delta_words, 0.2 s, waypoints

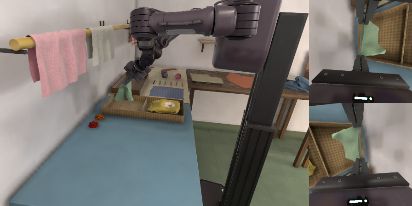R -118 354 1173, -64 77 -3, -76 -63 18, 5. L -143 353 1066, -56 77 29, 76 62 -19, 2. Base. Camera 547, 2 40 91, 100 -6 0

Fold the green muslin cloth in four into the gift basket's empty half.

R left 19 down 2 away 12 tipaway 1 ccw 1 tipleft 4 open 2 L left 16 down 2 away 9 tipaway 1 ccw 2 tipleft 4 close 1 B500500500
